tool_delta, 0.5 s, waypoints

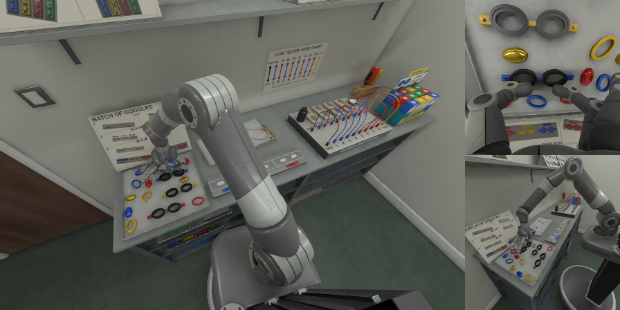R -324 721 471, -10 99 -5, -92 -11 -38, 34, tips 0 -30 158, 30 125 157, 0 27 160, -30 125 157. Base. Camera 1593, 0 78 62, 100 0 0

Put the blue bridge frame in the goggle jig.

R499494529500500499500t500500500i500501500m500501500r500501500 B500500500
